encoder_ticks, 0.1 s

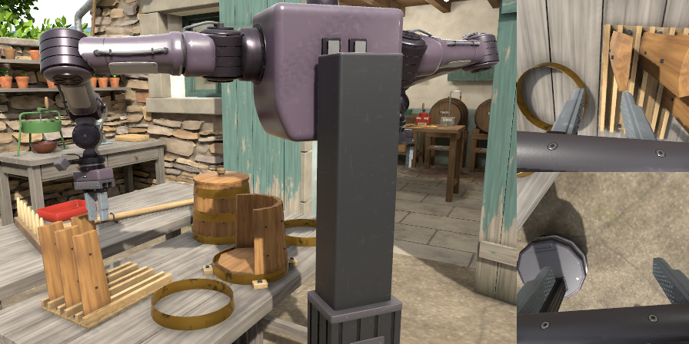R joints 117 81 -130 100 -76 2 -69, 404 -455 323, 0 1 -100, -5 -100 -1, 110. L joints 99 90 -121 96 -77 1 42, 317 503 268, -15 -5 -99, 79 59 -15, 40. Torso joints 921. Base. Camera -846 451 594, 93 -31 -19, -32 -95 -1
3374,2972,568,3188,1188,2068,1260,110,3178,3070,672,3140,1176,2064,2528,40,921,0,0,2048

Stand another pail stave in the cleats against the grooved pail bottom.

3374,2972,568,3188,1188,2068,1260,110,3166,3075,681,3074,1179,2079,2474,40,921,0,0,2048
